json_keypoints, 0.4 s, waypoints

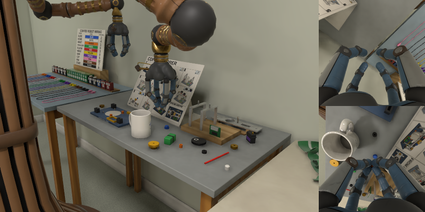R 457 -243 119, 0 0 -100, 92 -39 0, 7, tips 0 -13 178, 13 0 178, 0 14 178, -14 0 178. L 637 306 267, 0 0 -100, -100 6 0, 42, tips 0 31 179, 31 0 179, 0 -31 179, -31 0 179. Base. Camera -282 -1000 452, 66 68 -31, 72 -69 1
{"right": {"points": [456.7, -243.1, 238.8, 444.0, -237.9, 118.8, 469.3, -248.7, 118.8], "thumb": [0.0, -13.1, 178.1], "index": [12.8, -0.1, 177.9], "middle": [-0.1, 13.9, 177.8], "ring": [-14.3, 0.0, 177.9]}, "left": {"points": [637.3, 305.9, 387.3, 606.4, 307.6, 267.3, 668.1, 304.2, 267.3], "thumb": [0.0, 30.7, 178.7], "index": [30.7, 0.0, 178.6], "middle": [0.0, -30.6, 178.5], "ring": [-30.7, 0.0, 178.6]}, "base": [0.0, 0.0, 0.000]}

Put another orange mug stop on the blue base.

{"right": {"points": [444.9, -92.7, 242.7, 434.9, -91.5, 122.7, 454.8, -92.7, 122.7], "thumb": [0.0, -4.8, 173.5], "index": [-0.6, 0.5, 170.5], "middle": [0.5, 1.4, 170.4], "ring": [-0.6, -0.2, 170.3]}, "left": {"points": [637.6, 306.6, 386.9, 606.5, 308.2, 266.9, 668.5, 304.8, 266.8], "thumb": [0.0, 31.3, 179.1], "index": [31.2, 0.0, 178.5], "middle": [0.0, -31.2, 178.5], "ring": [-31.2, 0.0, 178.5]}, "base": [0.2, 0.0, 0.000]}
